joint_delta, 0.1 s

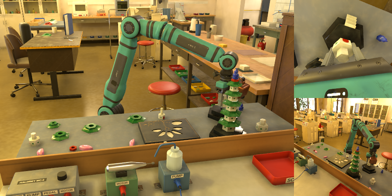R joints -63 13 96 0 71 25, 386 636 82, -1 -1 -100, -62 78 0, 52. Camera 1660 185 619, -93 3 -37, 4 100 0

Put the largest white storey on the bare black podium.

R498504500499491494489
